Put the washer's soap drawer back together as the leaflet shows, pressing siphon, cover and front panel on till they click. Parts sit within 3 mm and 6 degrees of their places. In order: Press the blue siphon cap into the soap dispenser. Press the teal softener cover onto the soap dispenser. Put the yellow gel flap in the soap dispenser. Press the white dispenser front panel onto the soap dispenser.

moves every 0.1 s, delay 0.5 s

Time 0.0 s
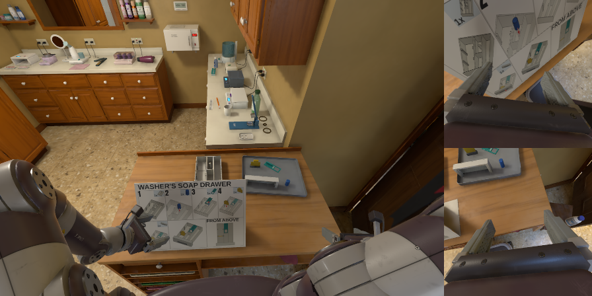C543 R601659315502576565600500498094e578550271 L446667321540575553571511430094e431555281 E495543

hold
B500499503
B500496510
R500500500 B501493520
R501500500 L501499500 B501489531
B501486540
B501483549
B502480557
B502477563
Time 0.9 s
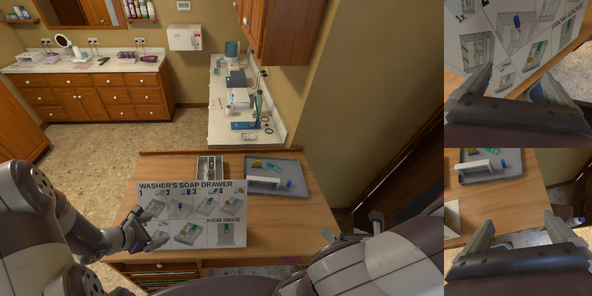C543 R601659315502576565600500498094e579550271 L447667321540575553571511430094e431555282 E495543

B503475569
B503474574
B503473576
B503472578
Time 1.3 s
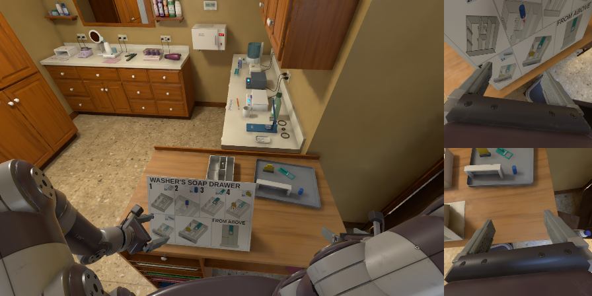C543 R601659315502576565600500498094e579550271 L446666321540575553571511430094e431555281 E495543

B504472579
L500500500 B504473577
B503474574
B502475571
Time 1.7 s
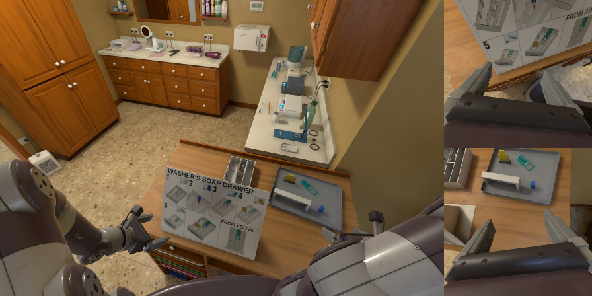C543 R601659315502576565600500498094e578550268 L446666321540575553571511430094e430555283 E495543

B502477566
B502479559
B502482551
B502485542
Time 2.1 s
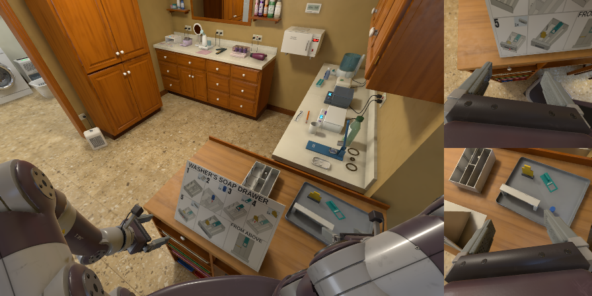C543 R600659315501576565600500498094e578550271 L446667321540575553571511430094e430555281 E495543

B501488534
B500491524
B500495513
hold
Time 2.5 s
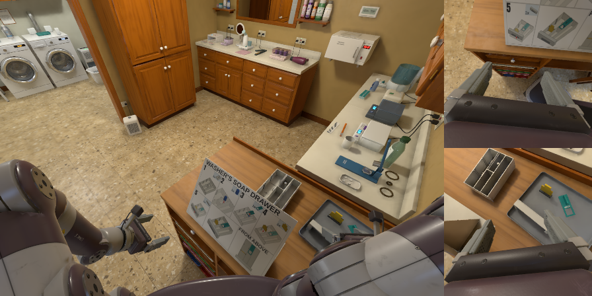C543 R601659315501576565600500498094e578550269 L446666321540575553571511430094e430555283 E495543

hold
hold
hold
hold
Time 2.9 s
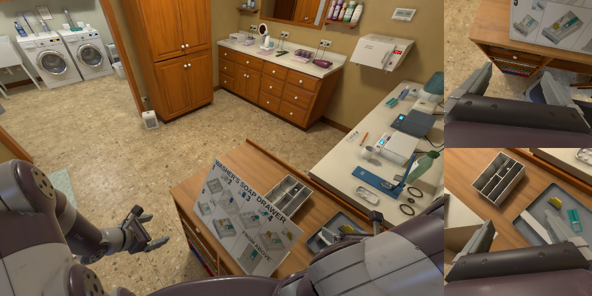C543 R600659315501576565600500498094e578550270 L446666321540575552571511430094e430555281 E495543

hold
R500503500e500504500 L500504500e500504500
R499511500e500512500 L499511500e500512500
R499519500e500519500 L499518500e500519500
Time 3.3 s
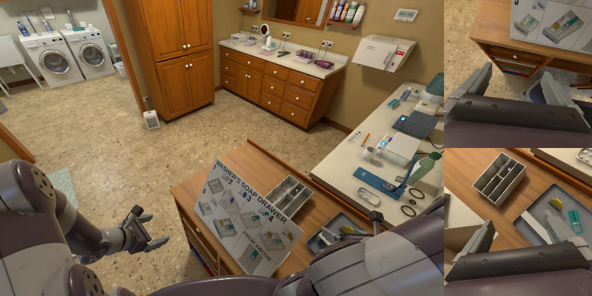C543 R601659315502576565600500498094e579550271 L446667321540575552571511430094e431555281 E495543

R500522500e500522500 L500522500e500522500
R500520499e499521499 L500521499e501521499
R500514499e498515499 L500514499e501515499
L500506500e501506500
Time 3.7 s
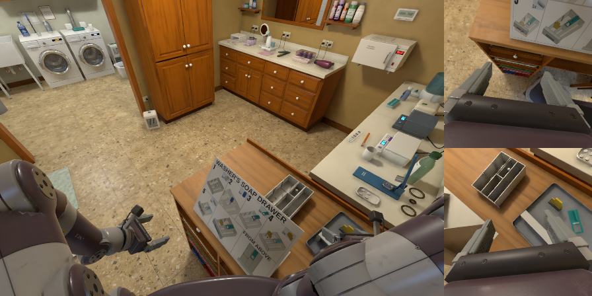C543 R601659315501576565600500498094e579550271 L446667321540575552571511430094e431555281 E495543

hold
hold
hold
hold
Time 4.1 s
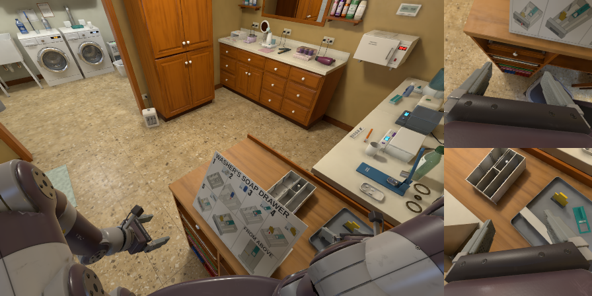C543 R601659315502576565600500498094e578550270 L446666321540575552571511430094e431555281 E495543

E492501
E470504
E438509
E405514
E381518
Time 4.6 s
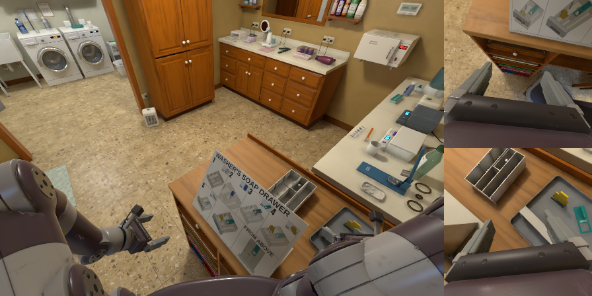C543 R601659315502576565600500498094e578550270 L446667321540575552571511430094e431555281 E495543

E371519
E375518
E395515
E428511
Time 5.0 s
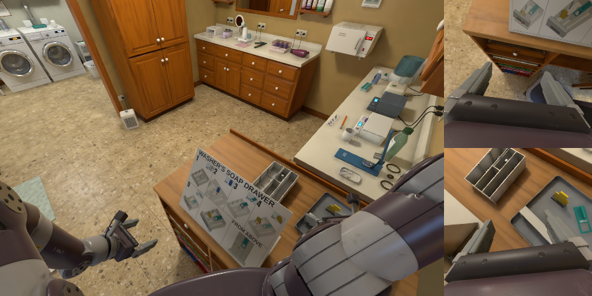C545 R579658334487576564598500520094e567549286 L427666307527575560584511447094e421554264 E482545

hold
hold
hold
hold
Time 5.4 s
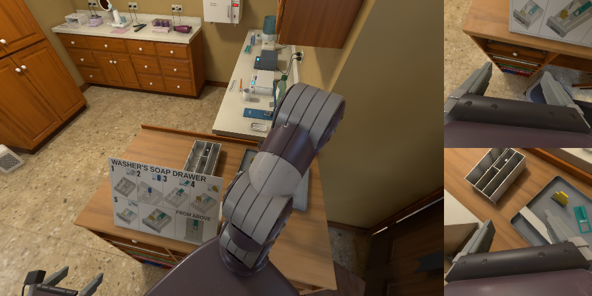C550 R514656359456576548574500567094e528547311 L397664257493575565599511498094e414553217 E451549

hold
hold
hold
R511501504496503499460
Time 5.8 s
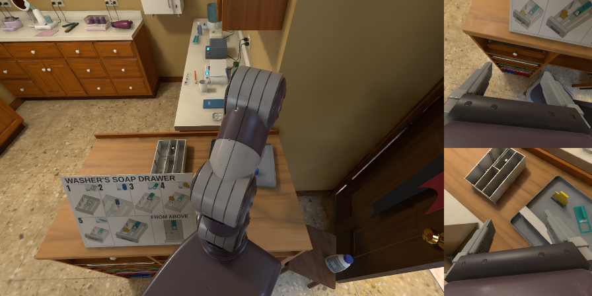C551 R496656359450576542565500576094e517547314 L395664243484575564599511511094e416552206 E443551

R522503509492506497460
R531504513489508495460
R537505514486509494483
R539506514486511494500
R538507513487512493500
R536509511487512492500
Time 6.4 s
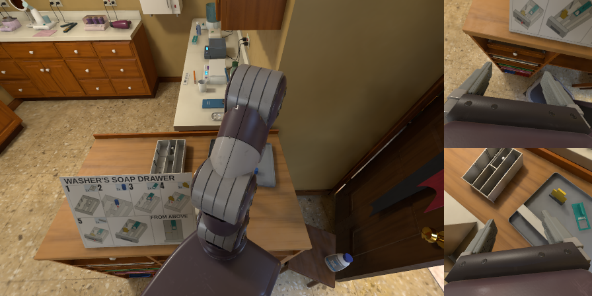C551 R500656360453578540567502574070e518546315 L395664243484575564599511511094e416552206 E443551

R535510509487512492500
R533513505488512492500
R531517502489512491500
R527521498489513490500
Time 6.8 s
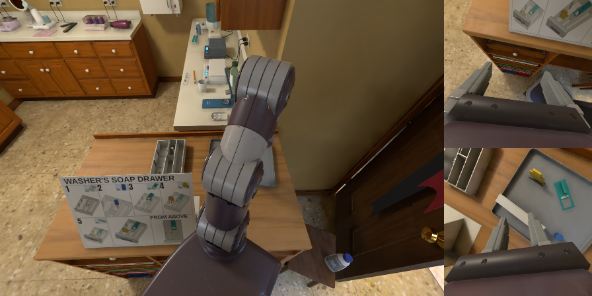C551 R515659366464589530577510563038e522546320 L394664243484575564599511511094e416552205 E443551

R523523495489513490500
R520522496491511491500
R516520496492510492500
R512515498494508493500
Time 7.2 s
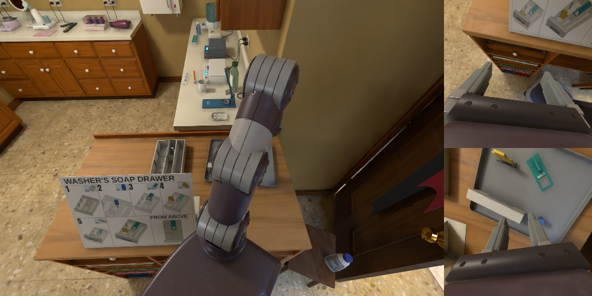C551 R532666370481597516589510544038e527550329 L394664243484575564599511511094e416552205 E443551

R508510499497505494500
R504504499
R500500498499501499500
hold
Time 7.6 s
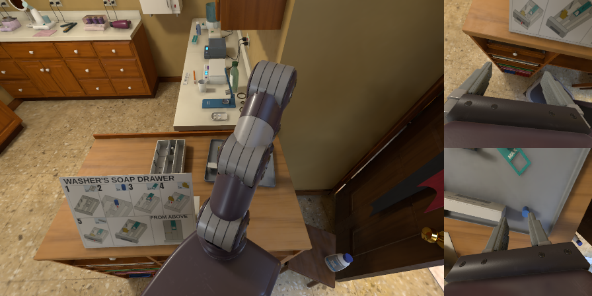C551 R541675369495600503596504526038e529557337 L394664243484575564599511511094e416552205 E443551

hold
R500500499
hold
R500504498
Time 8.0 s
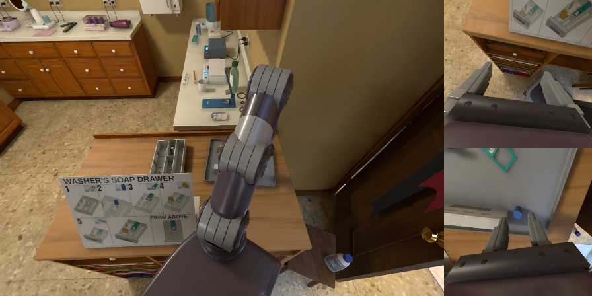C551 R543678369500600500598500522038e530559339 L394664243484575564599511511094e416552205 E443551

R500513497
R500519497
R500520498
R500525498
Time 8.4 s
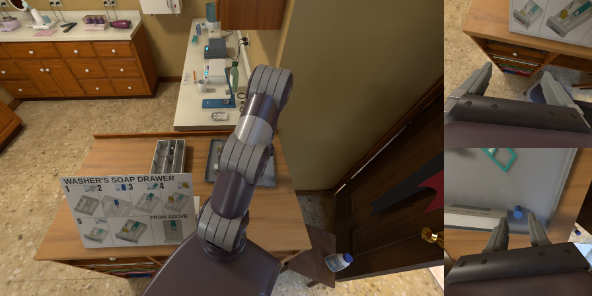C551 R543678369500600500598500521038e530559339 L394664243484575564599511511094e416552205 E443551

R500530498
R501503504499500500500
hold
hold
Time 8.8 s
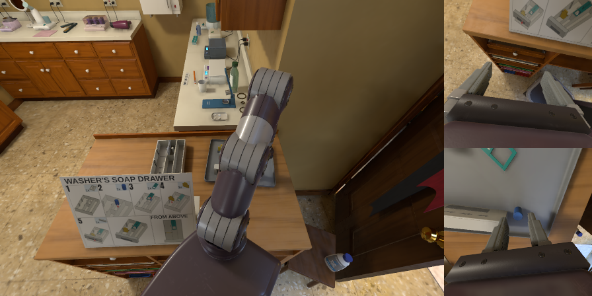C551 R543682369499600501598500522038e531562342 L395664243484575564599511511094e416552206 E443551

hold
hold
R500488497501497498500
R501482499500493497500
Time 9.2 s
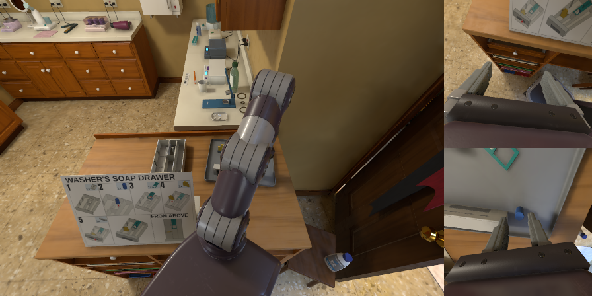C551 R543682369496600500598504521038e532563341 L394664243484575564599511511094e416552205 E443551

R500487499500486497500
R500494499500480498500
R500497498500476499500
R500498498500474500500
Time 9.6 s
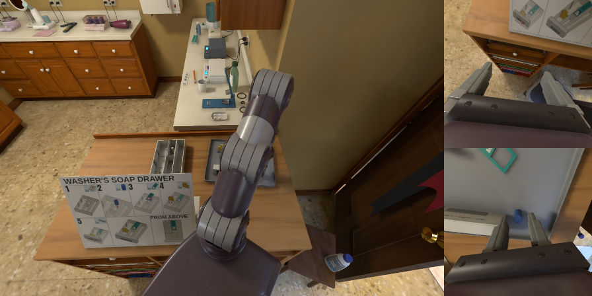C551 R543681369499600501597501523038e531561340 L394664243484575564599511511094e416552206 E443551

R499499498499473500500
R499499497499471499500
R499499497500469499500
R499499497500468500500
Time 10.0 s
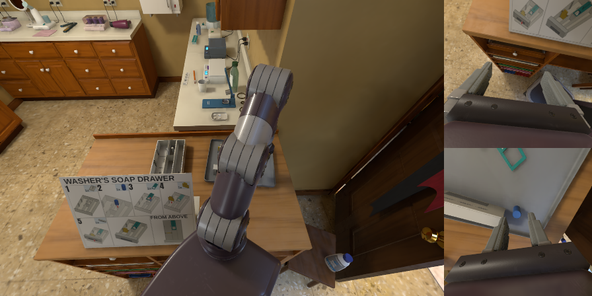C551 R543677369502600501587498550038e529558338 L394664243484575564599511511094e416552205 E443551

R499499497499467500500
R500499498499467499500
R500499498500471499500
R499499498500476500500
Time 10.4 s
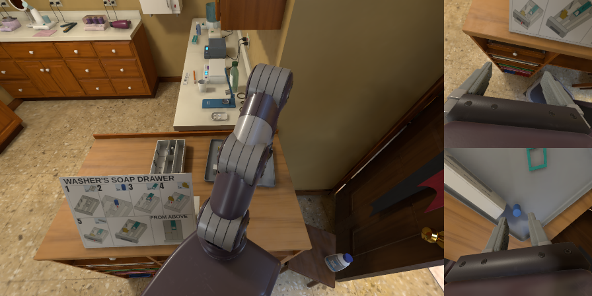C551 R543677368502600501556498583038e529558338 L394664243484575564599511511094e416552205 E443551

R499499498499483500500
R500499499499489500500
R500500499500494500500
hold
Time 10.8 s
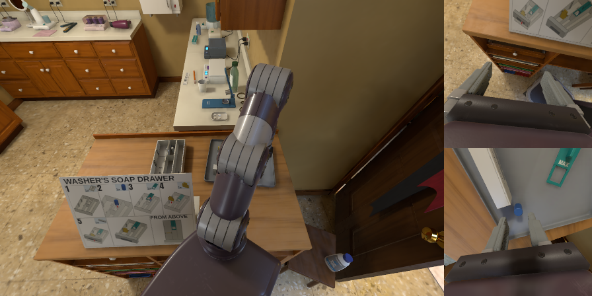C551 R543677367502600501511498599038e529558337 L394664243484575564599511511094e416552205 E443551

R500499499
hold
hold
hold
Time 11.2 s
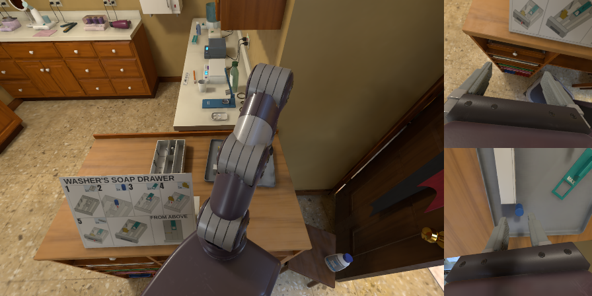C551 R543677367502600501492499600038e529558338 L394664243484575564599511511094e416552205 E443551

hold
R499498498
hold
R500499499
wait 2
R500510501
R500520503499500501500
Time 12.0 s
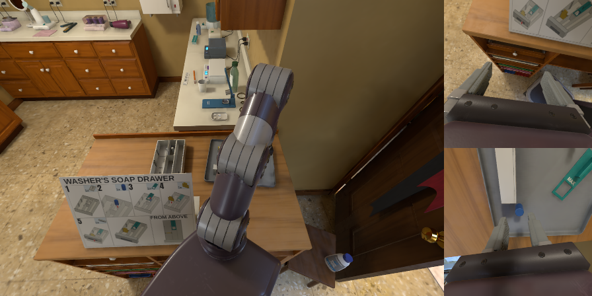C551 R543677367502600501492499600038e529557337 L394664243484575564599511511094e416552205 E443551

R501523503
R501521501
R500516500
R499511499
R499506498
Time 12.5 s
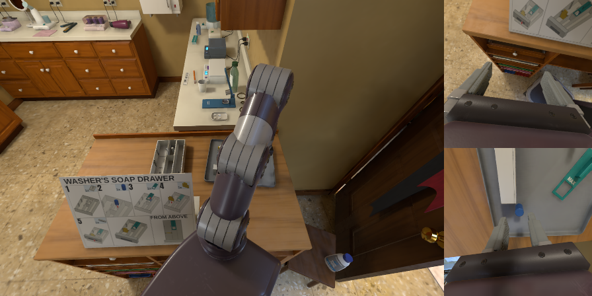C551 R543680368501600501492499600038e530561340 L394664243484575564599511511094e416552206 E443551

R500501499
hold
hold
R500499499500500500462
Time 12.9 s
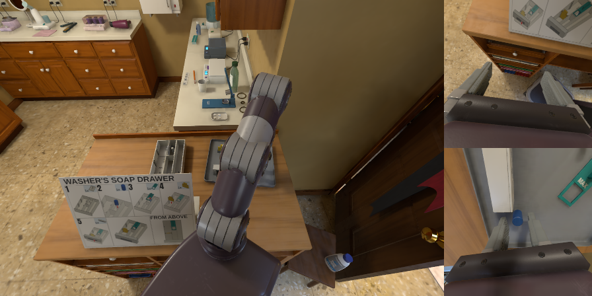C551 R543689368501600500492500600038e532567344 L394664243484575564599511511094e416552205 E443551

hold
hold
hold
R499497499
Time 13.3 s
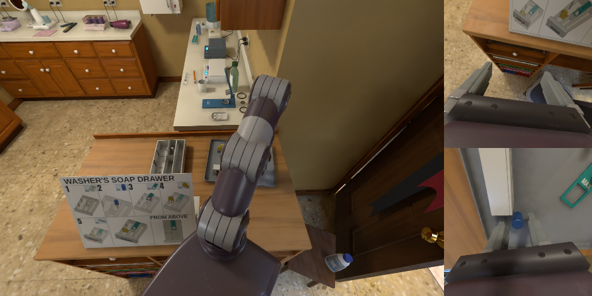C551 R543690368501600500492500600038e532568344 L394664243484575564599511511094e416552205 E443551

R499485499
R497472500
R488463504501500500500
R478461509502500501500
R465470515504501501500
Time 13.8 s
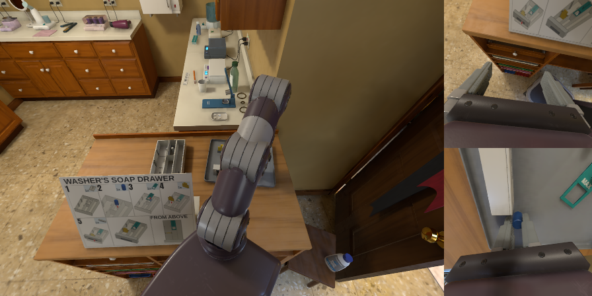C551 R543690368501600500492500600019e532568344 L394664243484575564599511511094e416552205 E443551

R456482520506501502500
R451490521508500502500
R450493522509500502500
R450496521509500502500
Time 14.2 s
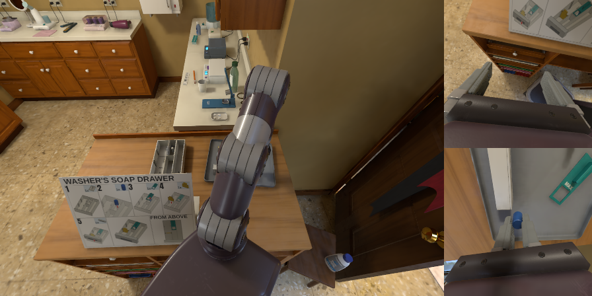C551 R538675370501600502492498600019e526557338 L394664243484575564599511511094e416552205 E443551

R449497521508500502500
R449497520507500502500
R449497518505500502500
R449498516
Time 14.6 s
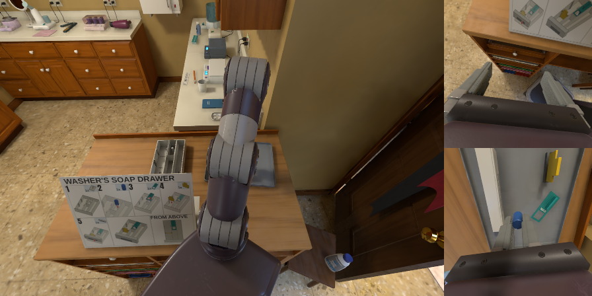C551 R519670379500599513493487599019e513553337 L394664243484575564599511511094e416552205 E443551

R448500515
R448500513498500501500
R448500511496501500500
R448502509493501500500
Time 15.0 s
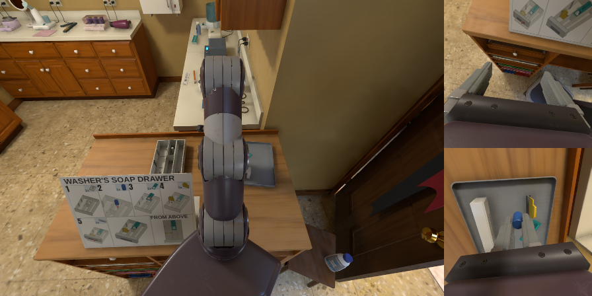C551 R500669387498598521494478597019e504553338 L395664243484575564599511511094e416552205 E443551

R448503508491500500500
R448504507491500500500
R450505507492500500500
R455508505494500500500
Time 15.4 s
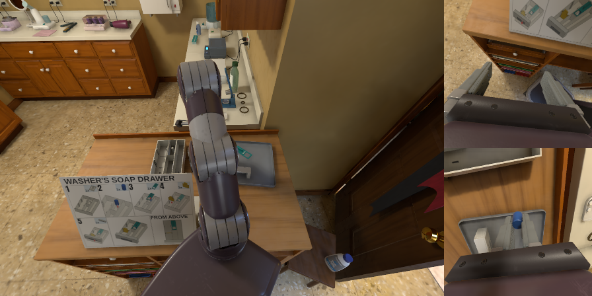C551 R477669393498598520494480598019e491557340 L395664243484575564599511511094e416552205 E443551

R462510504495500500500
R472509502
R482507501499500501500
R491504500
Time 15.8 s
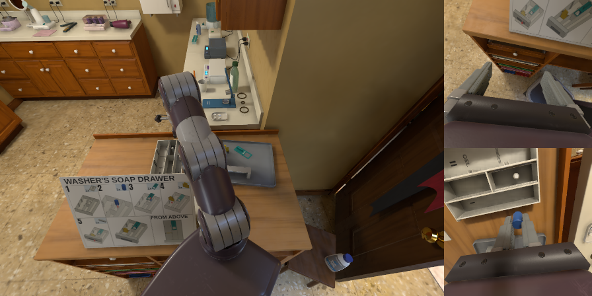C551 R452671398501600505495495600019e475570346 L395664243484575564599511511094e416552205 E443551

hold
hold
hold
hold
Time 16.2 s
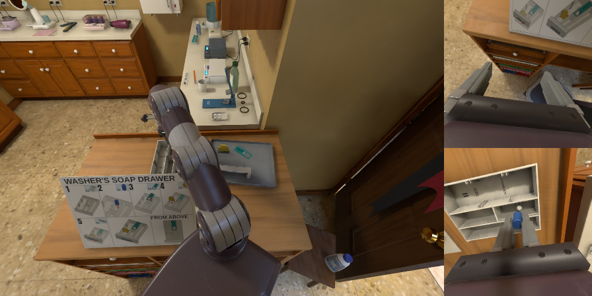C551 R440675399501600500495500600019e469579348 L395664243484575564599511511094e417552205 E443551

R503504501
R506508503
R505510502
R502510501
R501510500
R500510499
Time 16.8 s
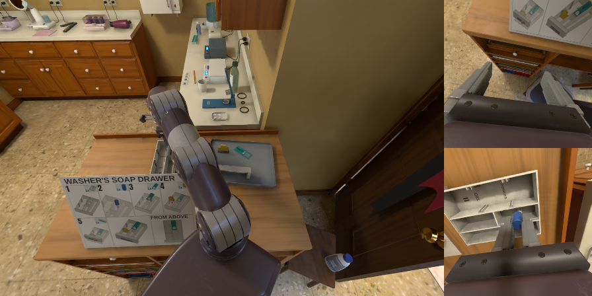C551 R439676399501600500495500600019e468582349 L395664243484575564599511511094e417552205 E443551

R500512499
R501515499
R501521499
R501525499
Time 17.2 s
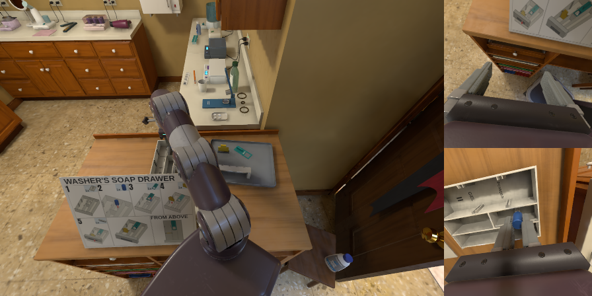C551 R440681400501600500495500600019e468585350 L395664243484575564599511511094e416552205 E443551

R500513501
R501509499
hold
hold
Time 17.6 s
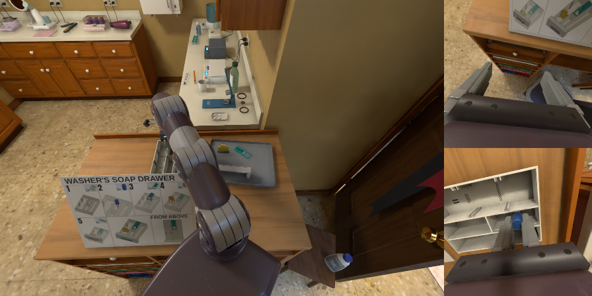C551 R440686401501600500495500600019e467590353 L395664243484575564599511511094e416552206 E443551

R501501499
R501496499
R501494498
hold
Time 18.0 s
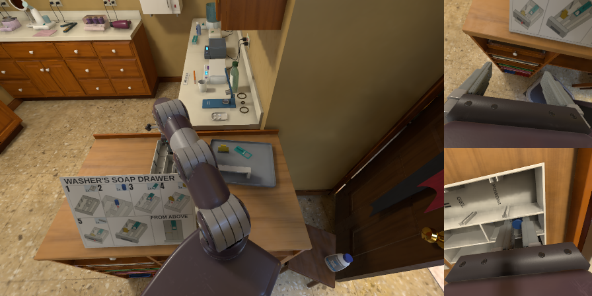C551 R439690401500600501495499600019e467592353 L395664243484575564599511511094e416552206 E443551

hold
hold
hold
hold
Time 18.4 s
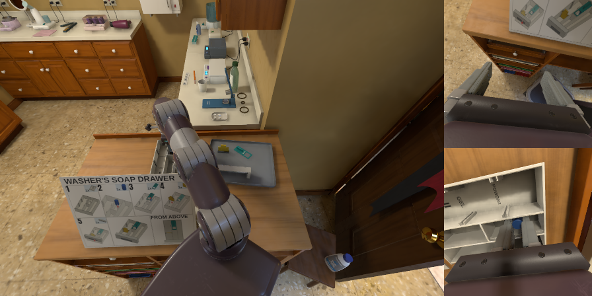C551 R440690400501600500495500600019e467590351 L395664243484575564599511511094e417552205 E443551

R501501499
R501503499499500500510
R501502499499500500509
hold
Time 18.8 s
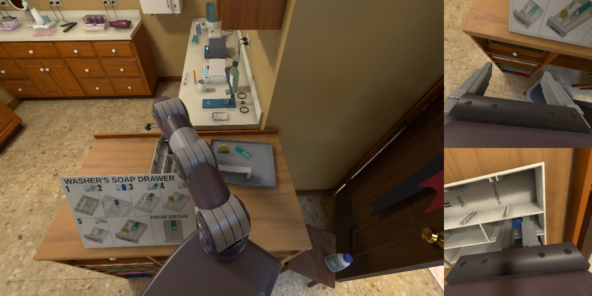C551 R440689400501600501495499600019e467590351 L395664243484575564599511511094e417552205 E443551

R500499499
hold
hold
hold
